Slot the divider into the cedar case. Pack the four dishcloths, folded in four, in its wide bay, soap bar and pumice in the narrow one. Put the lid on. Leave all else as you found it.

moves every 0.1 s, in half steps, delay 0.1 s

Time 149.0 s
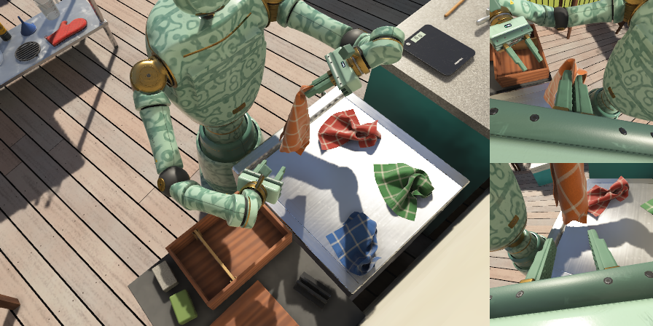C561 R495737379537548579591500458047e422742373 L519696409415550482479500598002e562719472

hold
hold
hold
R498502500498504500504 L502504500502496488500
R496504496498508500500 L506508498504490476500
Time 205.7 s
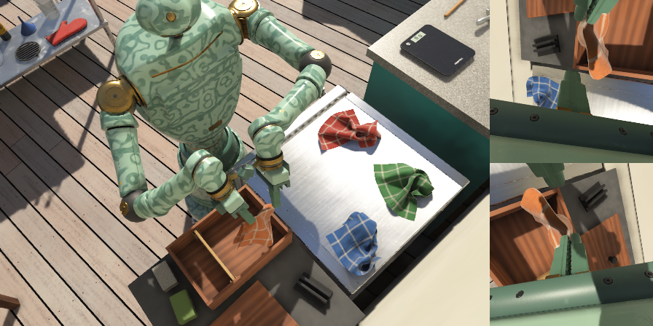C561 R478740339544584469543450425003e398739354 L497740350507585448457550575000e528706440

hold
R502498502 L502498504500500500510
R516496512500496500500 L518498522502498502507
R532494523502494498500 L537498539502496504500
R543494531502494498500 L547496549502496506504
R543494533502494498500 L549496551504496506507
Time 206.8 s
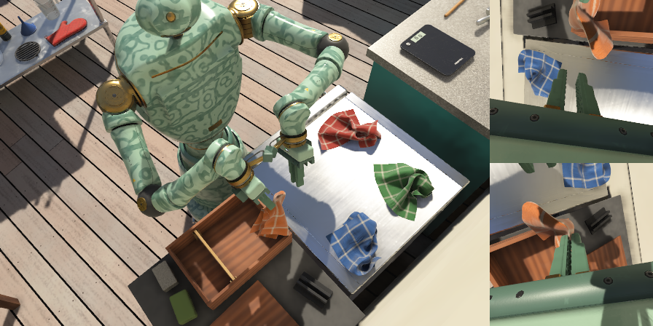C561 R493739349548585476548452427003e411737357 L513739367505587452450544574015e543706456

R541494529502492498500 L545498551504496504504
R541494529502492498500 L547498549506496504500
R541494531502494498500 L547498549506496506503
R541492531500494498500 L545496549504496506500
R541492529500492498500 L545496549504496504504
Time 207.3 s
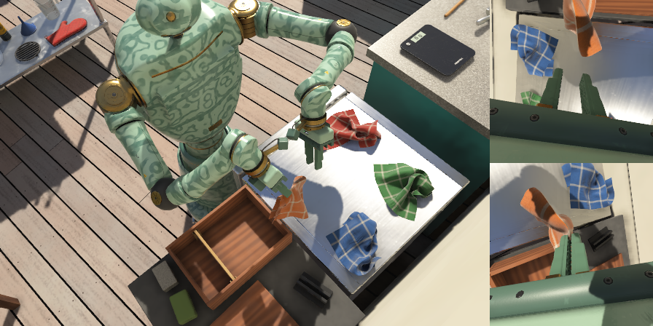C561 R504737357550584481552453429003e421736361 L526739380502589455445539574026e550706470

R541494529502492498500e536498523 L545496549504494504500
R541496529502494498500 L545498547504494504504
R539500531502496498500 L545502545504498506500
R539504529502496496500 L543504545502500506503
R539510527502496496500 L541508543502502506500
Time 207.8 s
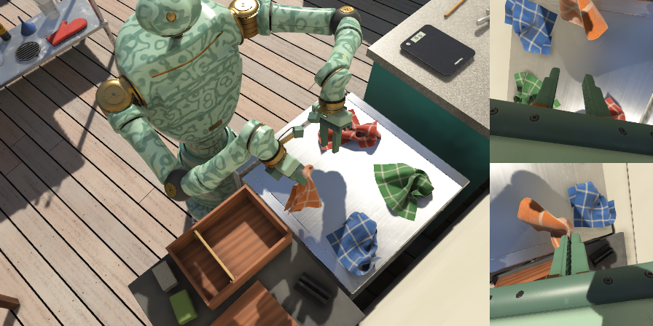C561 R516736365552584485556453431003e430734367 L538739393500591458441534573034e555707484

R537512529502498496500 L541508543502502508504
R537510529504498496500 L543508543502500508500
R539508529504498496500 L543508543500500506503
R539508527502498496500 L541506543500502506500
R539510529502498496500 L541506543502502506504
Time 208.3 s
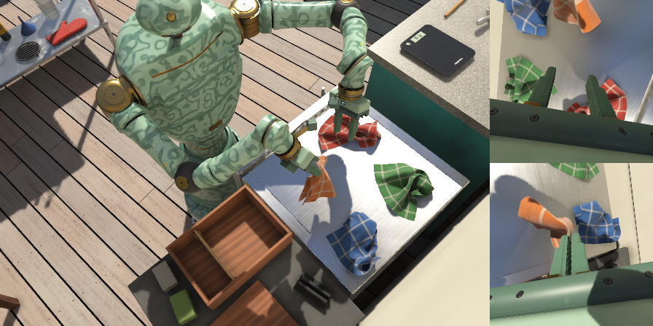C561 R526739372555583489556454431003e437734373 L549741405494591459439529574044e556710497

R537510529502496496500 L541508543502502506500
R537510527502496496500 L541508541502500508503
R539510527502498496500 L541506543502500508500
R537508527502498496500 L539506541502502506500
R520504518 L524504526
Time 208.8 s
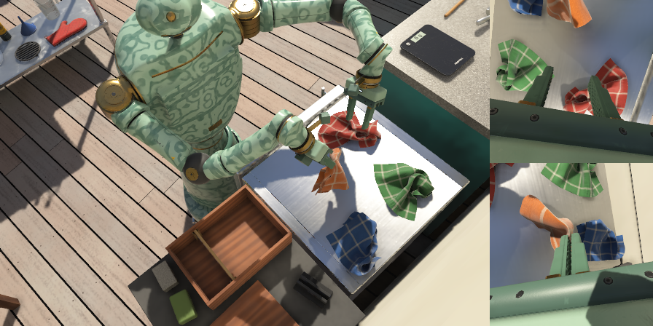C561 R537743380558581491556453432003e443733379 L561743416487591460438524575051e556711507

hold
R498500500
hold
hold
hold
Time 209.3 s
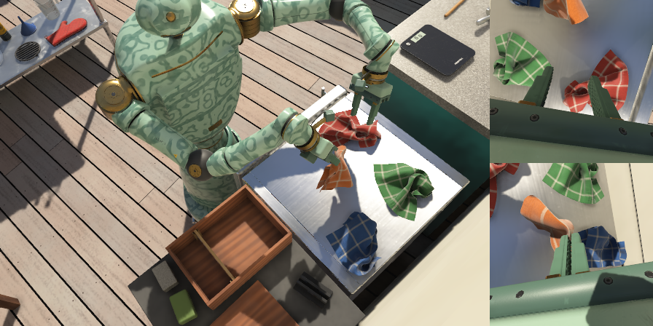C561 R540743382559581492556453432003e444733381 L564744419486591461439523576051e556711509

hold
R514504512502500498500 L516502518500500504504
R528510523502498498500 L533506535500500506500
R522522524500498496500 L527510535
R502532514498500496500 L510512524
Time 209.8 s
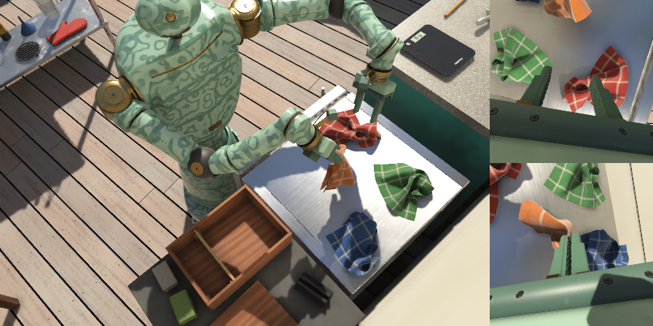C561 R543745384559580493556453431003e446732383 L567744423484591461438521576055e556712511

R490538508498500496500 L500510516500500500500
R488538508496500496500 L498508514
R480536508496500498500 L492510510
R470532509494500500500 L486508502502500502500
R464530507494502500500 L482506496504500502500
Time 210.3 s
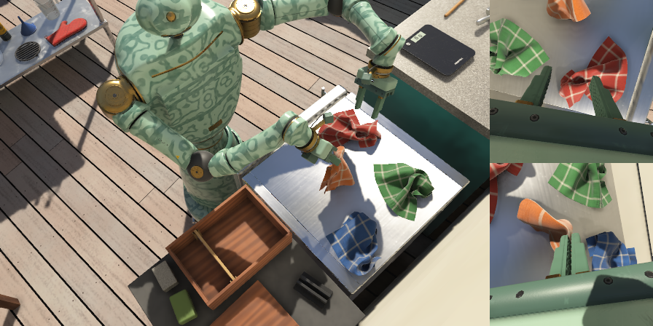C561 R541754387562578491554449433003e442741383 L568748428483590461438521576055e555713516

R462530507494502502500 L480506494504500502500
R464530507494502502500 L482506496
R464530507494502500500e474536502 L482506496502500502500
R462532507494504500500 L476510496504500502500
R460532507494504502500 L468512495504500500500
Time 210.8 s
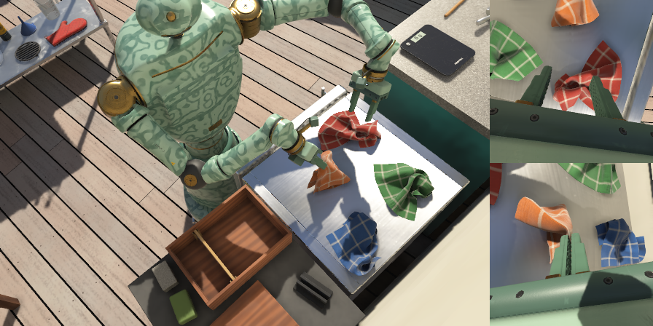C561 R532763389561578485553446435003e434751382 L564750427481591463437518576055e555713515

R458534507494504504500 L464514493504500500500
R458534509494502502500 L464514493504500500500
R460534509494502502500 L466514493504500500500
R458534507494504502500 L464516493504500500500
R454536507496504504500 L458518493508500500500
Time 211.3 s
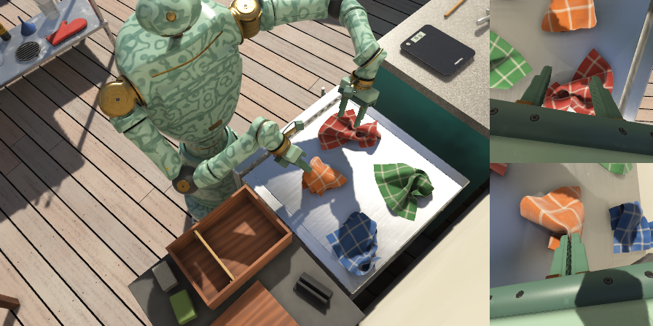C561 R521772391559578479552443436003e426759382 L555754424481593467437515577055e555714513

R450540509496504504500 L452520491512498498500
R448540511496504506500 L450520489514498498500
R448538509496504506500 L450520489512500498500
R452532509496504504500 L456516489512500500500
R458524511496504504500 L462512489512500500500e503490464
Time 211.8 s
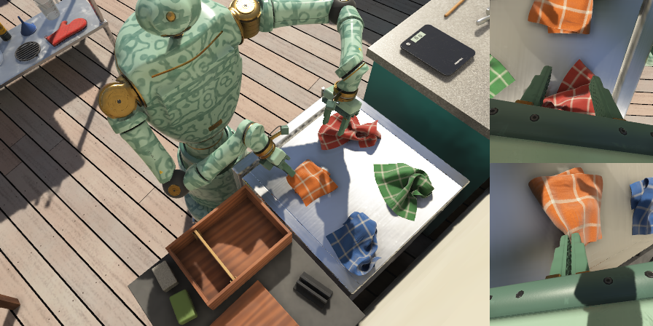C561 R508782393555579474552443436003e416767383 L543759422483596476437508577055e556715506

R460520511 L464510487512500500500e501490460
R462516509498502504500 L468510489512500500500
R476510504 L480506494508500500500
L492502498
hold
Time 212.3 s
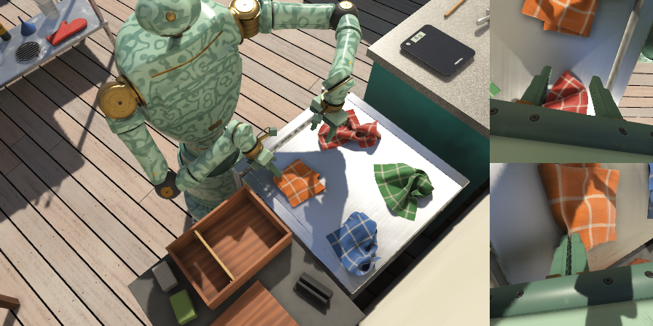C561 R498788395553580471551443436003e408771384 L534762419483598486437500577055e556714497

R500498500
R498498500 L496500500
L484516492
L470532483500500500497
L462540479
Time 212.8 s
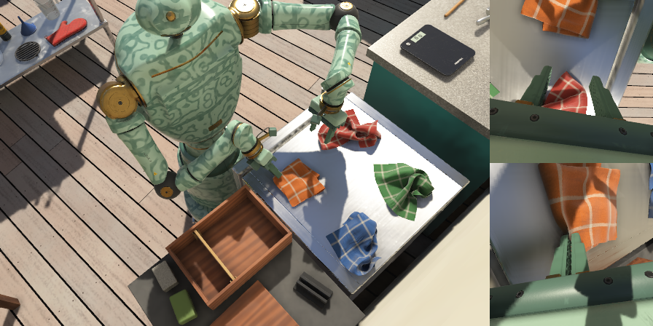C561 R498788395552580471552443436003e408771384 L533764418483598486437500577055e556714496

L460538479
L460538481
L462538481
L462540479
L464540479500500500497
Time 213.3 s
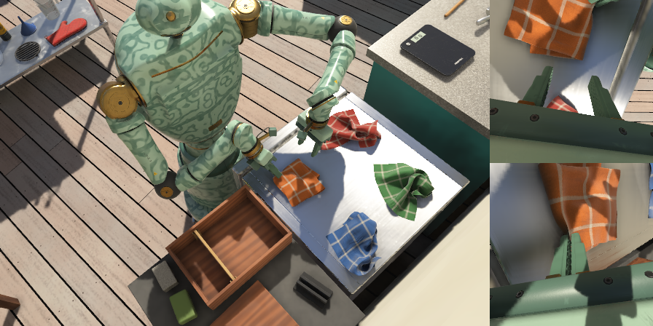C561 R498788395552580471552443436003e408771384 L524773413483598486437500578052e555721488

L474540486500500500497
L484540494
L488542498
L490538498
L494524498
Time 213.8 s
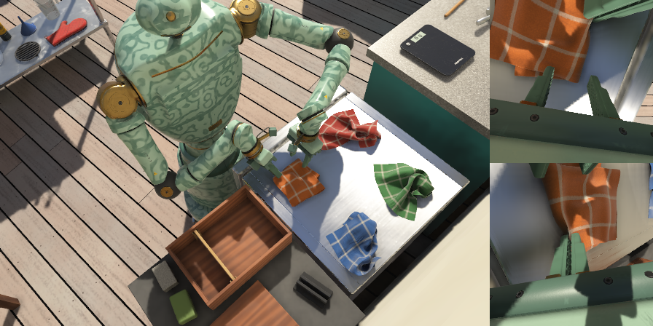C561 R498788395552580471552443436003e408771384 L516786409483598487437500578049e552727483

hold
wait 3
L498500500
hold
L498502500
hold
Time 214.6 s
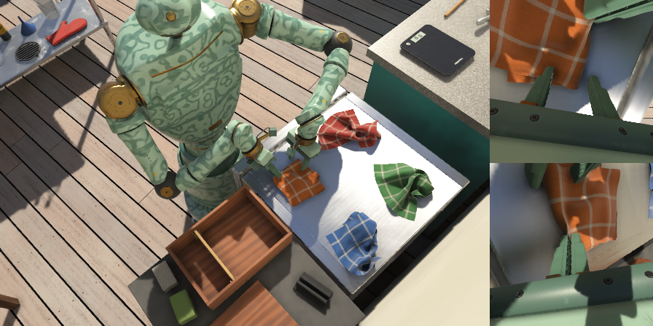C561 R498788395552580471552443436003e408771384 L515789409483598486437500577049e552729482

hold
L500500500
L500502500
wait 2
L498500502
L498502502
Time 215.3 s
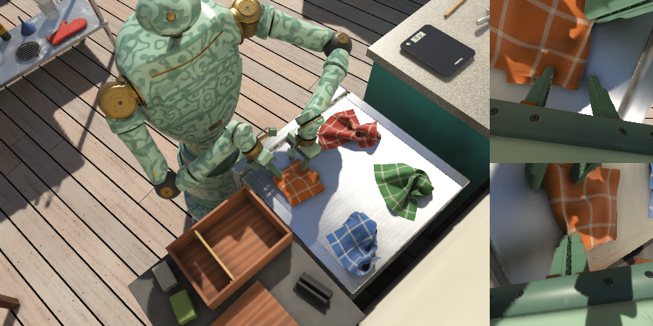C561 R498788395552580471552443436003e408771384 L515790408483598486437500578049e551730482

hold
L500500500
hold
hold
L498500500500500500493
hold
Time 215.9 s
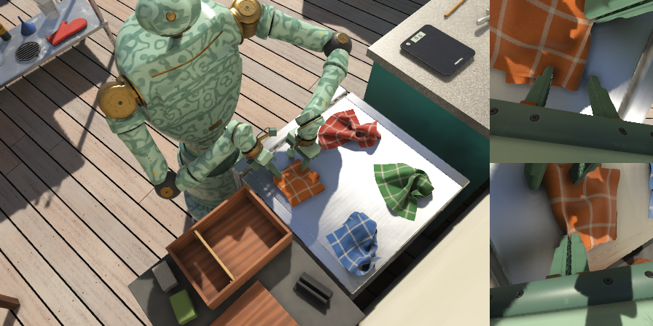C561 R498788395552580471552443436003e408771384 L515790408483598486437500578049e551730482

hold
hold
L500500500500500500491
hold
L500500502500500500492
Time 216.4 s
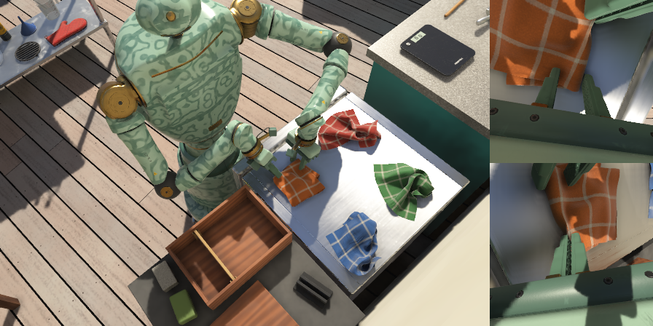C561 R498788395552580471552443436003e408771384 L515790408483598486437500578033e551730482

hold
hold
L498500500
L498502500500500500490
L498502500500500500490
hold
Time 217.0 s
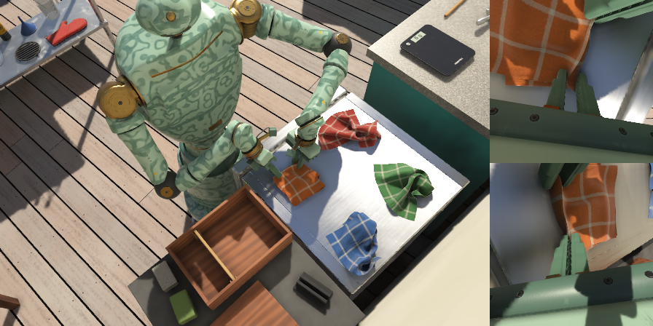C561 R498788395552580471552443436003e408771384 L515791408483598486437500578015e551730482

L500500500
L500502500500500500492
L500502500500500500492
L500500500500500500495
L500502500
hold
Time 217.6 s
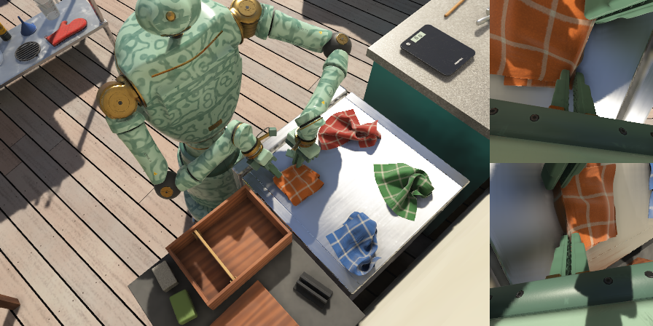C561 R498788395552580471552443436003e408771384 L515791408483598486437500578008e551730482

hold
hold
hold
hold
hold
L500504500
hold
L500502500
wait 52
L500500500
hold
hold
L500500500500500500495
hold
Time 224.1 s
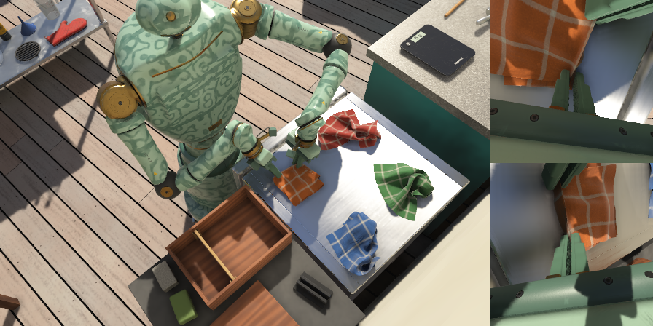C561 R498788395552580471552443436003e408771384 L515791408483598486437500578008e551730482

hold
hold
hold
L500500502500500500510
L500500500500500500506
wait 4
L498500502500500500495
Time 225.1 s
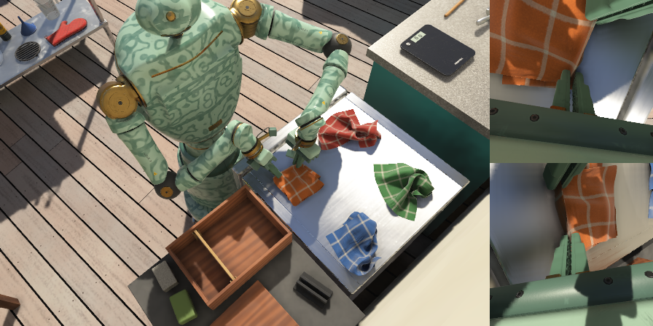C561 R498788395552580471552443436003e408771384 L515791408483598486437500578009e551730482

hold
hold
L500500500
hold
L500500500500500500490
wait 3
R504488494508500508500 L504484496498500496500
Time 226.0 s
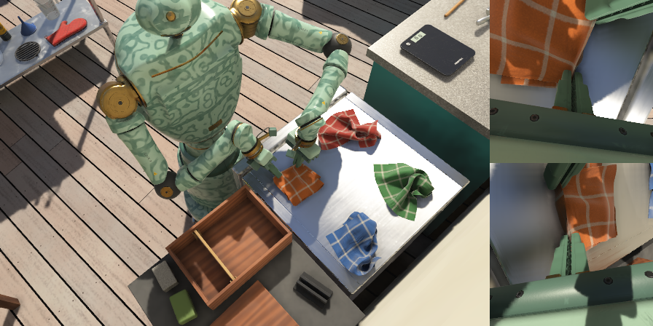C561 R498788395552580471552443436003e408771384 L515791408483598487437500578003e551730482

R510476488516500518500 L508468492494500494500
R512470484522500522500 L512460488494500494500
R510468486522500520500 L510458488494500496500
R506462488518500516500 L504456488
R502458488514500514500 L502454490498500498500
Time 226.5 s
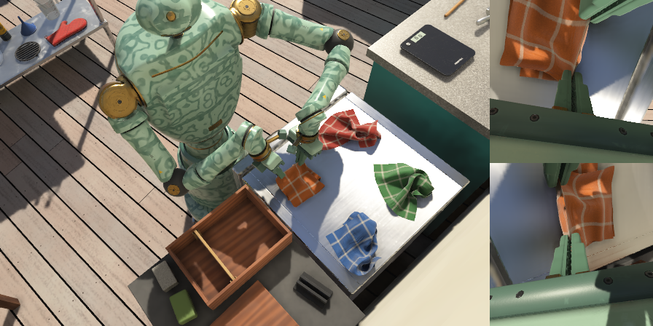C561 R501781392540591485559462428003e417767385 L517782406486597482437505578003e552726482

R500456488514500512500 L500452490
R500456490514500512500e525452464 L498452490498500498500
R500458490514500514500e521440452 L498452490
R498456490514500514500e517438452 L498452492
R488454494512500510500e505438452 L490452494
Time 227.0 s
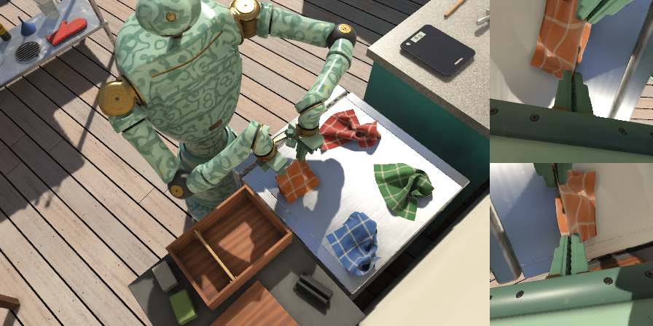C561 R501769389529596497562479424003e424756377 L517770403488597481437507577003e553720479

R480450500510500508500e495434448 L482450498
R476448502510500508500 L476448502502500500500
R474450502510500508500 L476450504
R476450502510500508500 L476450502
R474452502508500508500 L474452502502500502500
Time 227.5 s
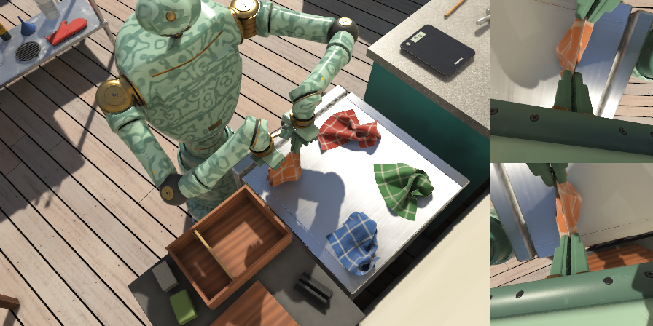C561 R496756389522597506562490422003e424739365 L512756403488598482437506577003e553711476

R466458503508500506500 L466458503504500504500
R458466501506498506500 L458466501504500504500
R454470501506498506500 L454470501504500504500
R456474501506500506500 L458472501504500504500
R474484502 L474482502
